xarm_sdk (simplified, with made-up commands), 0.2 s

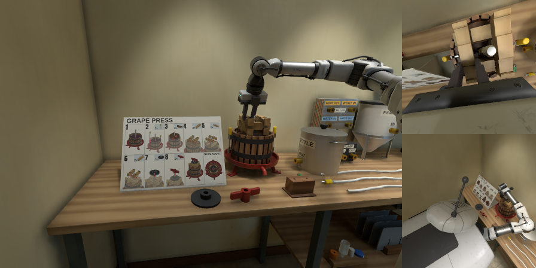R 739 193 262, 32 0 -95, 0 -100 0, 27. Base. Camera -55 523 407, 96 -14 -26, -14 -99 1
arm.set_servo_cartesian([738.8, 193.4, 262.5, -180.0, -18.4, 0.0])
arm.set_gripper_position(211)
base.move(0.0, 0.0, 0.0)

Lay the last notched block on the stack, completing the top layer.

arm.set_servo_cartesian([738.9, 193.2, 260.7, -180.0, -18.4, 0.0])
arm.set_gripper_position(8)
